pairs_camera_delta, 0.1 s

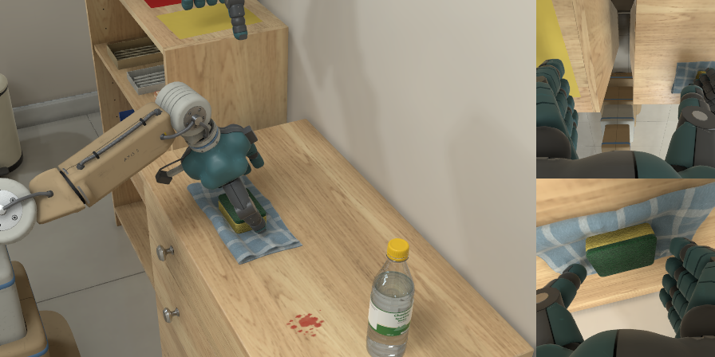R -43 29 1499, 37 55 75, -29 -70 65, 116, tips 0 -72 180, 43 69 183, 14 69 183, -14 69 183, -43 69 183. L -97 -350 1644, 1 82 57, 43 52 -74, 156, tips 0 97 180, 43 -93 183, 14 -93 183, -14 -93 183, -43 -93 183. Camera 940, 0 -82 -57

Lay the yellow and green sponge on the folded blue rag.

R: position x=-5 y=-24 z=-19 rotation rx=+0.0 ry=+0.0 rz=+0.0 grip=+1 thumb thumb_x=+0 thumb_y=-1 thumb_z=+0 index index_x=+0 index_y=+1 index_z=+0 middle middle_x=+0 middle_y=+0 middle_z=+0 ring ring_x=+0 ring_y=+1 ring_z=+0 little little_x=+0 little_y=+1 little_z=+0 | L: position x=+0 y=+0 z=+0
